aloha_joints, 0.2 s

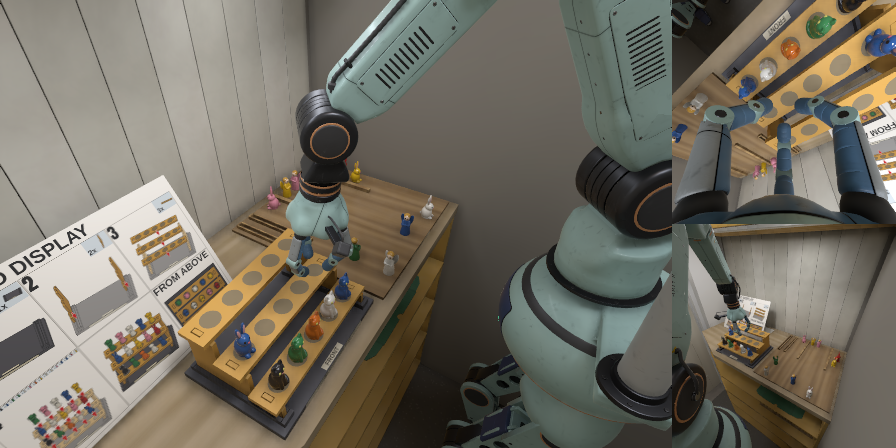R joints -33 20 113 -10 37 17, 397 243 185, 12 1 -99, 91 41 11, 30, tips 0 -23 146, 19 11 146, -19 11 146. Torso joints 309. Base. Camera 118 630 643, 40 -67 -62, -86 -51 0
[-0.578, 0.343, 1.976, -0.176, 0.648, 0.291, 0.21, 0.000, -0.023, 0.146, 0.019, 0.011, 0.146, -0.019, 0.011, 0.146, 0.309, 0.000, 0.000, 0.000]

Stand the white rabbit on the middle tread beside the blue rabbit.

[-0.473, 0.295, 2.080, -0.141, 0.597, 0.209, 0.21, 0.000, -0.023, 0.146, 0.020, 0.011, 0.146, -0.019, 0.011, 0.146, 0.309, 0.000, 0.000, 0.000]
